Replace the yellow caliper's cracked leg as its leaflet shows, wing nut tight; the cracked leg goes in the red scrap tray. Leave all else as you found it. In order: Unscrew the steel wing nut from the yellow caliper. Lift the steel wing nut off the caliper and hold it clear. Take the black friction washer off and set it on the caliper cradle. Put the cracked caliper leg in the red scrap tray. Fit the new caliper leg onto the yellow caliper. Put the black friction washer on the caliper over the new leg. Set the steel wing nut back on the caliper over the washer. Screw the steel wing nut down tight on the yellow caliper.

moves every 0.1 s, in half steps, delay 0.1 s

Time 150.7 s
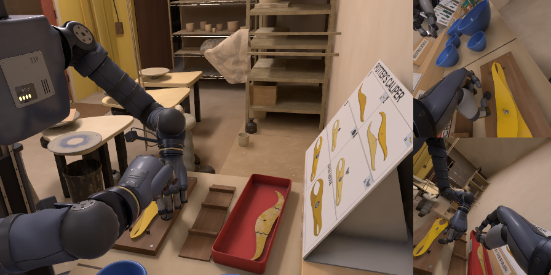C524 R474590392523572565524431568002t515535624i516559625m507545562r490543556l478542550e383581340 L472629426500600500501500600017t517475607i517431608m506456575r491460566l479461559e453602524

L500502500
L498514501
L498524501
L498524501
L498518501t500495500i500505500
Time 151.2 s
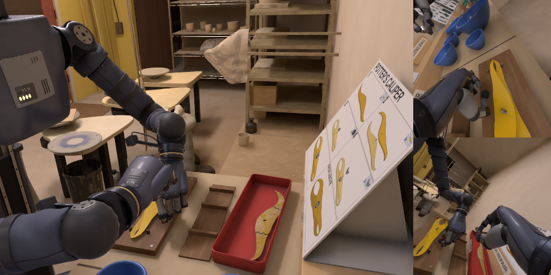C524 R474590392523572565524431568002t515535624i516559625m507545562r490543556l478542550e383581340 L472632426500600500501500600017t517475607i517431608m506456575r491460566l479461559e452602524

L500512500
L500506500i501505500
Li501505500
Li501505500
Lt500502499i500501499
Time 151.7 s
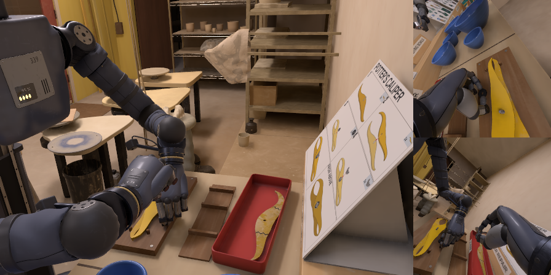C524 R474590392523572565524431568002t515535624i516559625m507545562r490543556l478542550e383581340 L472634426500600500501500600009t517470607i518437608m506456574r491460566l479461559e452603524

Lt501499498i500502498m500500498r499500499l500500499
Lt501498498i500502498m500500497r499500497l500500498
Lt501496499i501504499m500500497r500500497l501500497
Lm500500497r500500497
Lt500496498i501506498m500500497r500500497l501499498
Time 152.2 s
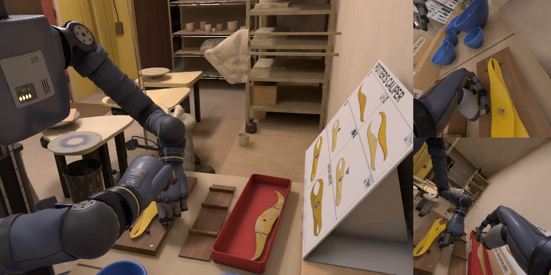C524 R474590392523572565524431568002t515535624i516559625m507545562r490543556l478542550e383581340 L472635426500600500501500600009t518470606i518437608m506456571r490460563l479460557e451603524

Lt500495498i501507498m500500497r500500497l500500498
Lt500494497i501507497m500500497r500500497l500500498
L500500500m500500497r500499497l500500498
L500494500
L498482501m500500497r500499498l500499498
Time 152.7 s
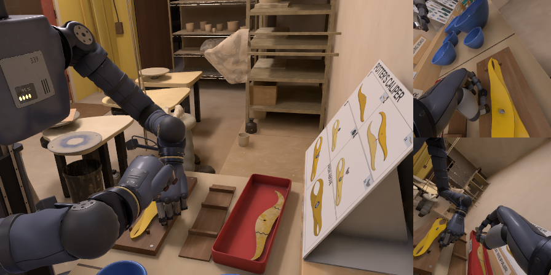C524 R474590392523572565524431568002t515535624i516559625m507545562r490543556l478542550e383581340 L472634426500600500501500600009t518470607i518437608m506456567r490459559l479460554e452603524

L494462510
L487454522
L478470540m500499498r500499499l500499499
L471492553
L472504550
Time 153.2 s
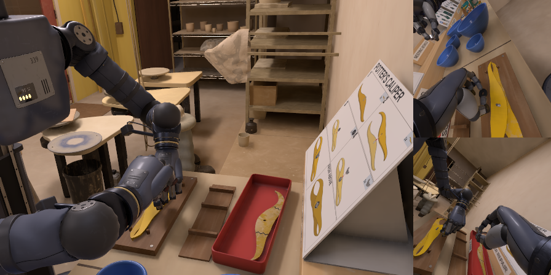C524 R474590392523572566524430568002t515535624i516559625m507545562r490543556l478542550e383581340 L468626433500600500501500600009t518470607i518437608m506456563r490458557l478459552e452601529

L478506540i501508497r499499499
L488504522
L496502504
hold
L500500500
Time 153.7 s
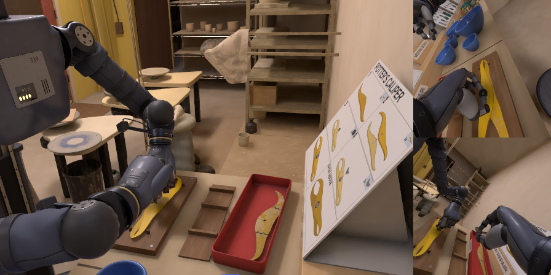C524 R474590392523572566524431568002t515535624i516559625m507545562r490543556l478542550e383581340 L464627440500600500501500600009t518470607i518437609m506455563r490457556l478458551e449601538

hold
L503502501
L503506501
L502510499
L500510500
L500508500
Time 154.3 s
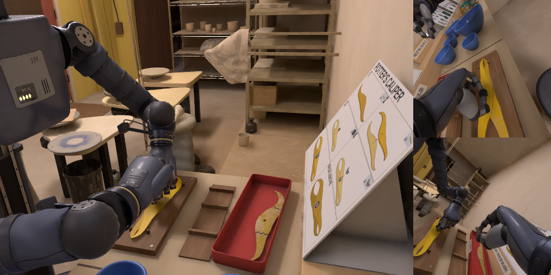C524 R474590392523572565524431568002t515535624i516559625m507545562r490543556l478542550e383581340 L465629440500600500501500600009t518470607i518437609m506455563r490457556l478458551e449601538

L500510500
L500510500
L500510500
L500510500
L500510500t500496498i501506497
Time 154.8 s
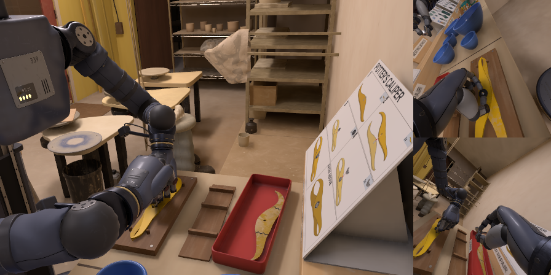C524 R474590392523572565524431568002t515535624i516559625m507545562r490543556l478542550e383581340 L465631440500600500501500600009t518470607i518437609m506455563r490457556l478458551e448602538

Lt500499499i500502499
Lt500501500i500499500
Lt500503500i500497500
Lt500504500i500496500
Rt502509497i502489496 Lt499505500i499495500
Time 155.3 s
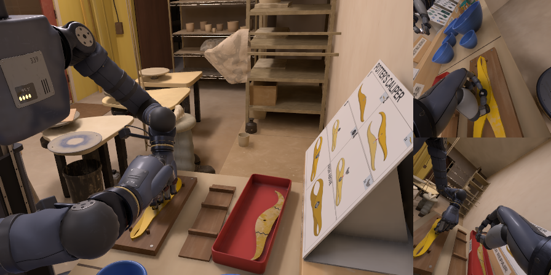C524 R474590392523572565524431568002t515535624i516559625m507545562r490543556l478542550e383581340 L465632440500600500501500600011t518471607i518436608m506455563r490457556l478458551e447602539

Lt499502500
Li500497501
Li500498501
hold
hold
L498482501
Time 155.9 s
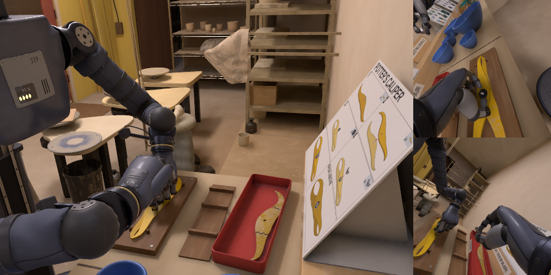C524 R474590392523572565524431568002t516534624i516558625m507545562r490543556l478542550e383581340 L465632440500600500501500600017t517475607i518432608m506455563r490457556l478458551e447602539

L499466503
L505462513m500501504r500501502l501502502
L507468523i499501499m500501506r500502506l500501503
L505482518m500500507l501502505
L501494506m500500506l500500504
